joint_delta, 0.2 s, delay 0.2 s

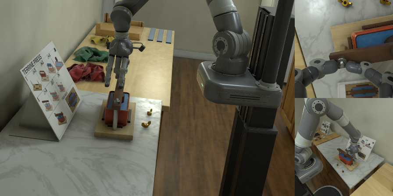R joints 53 30 37 118 -39 52 -87, 476 -161 993, -7 3 -100, 28 96 1, 13, tips 0 -22 158, 30 101 173, 0 14 160, -30 100 174. Torso joints 840. Base. Camera 499 1676 1654, -7 -92 -38, -99 4 11

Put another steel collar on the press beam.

R494499496502495497509501t500499500i500499501m500501500r500500500 B500500500
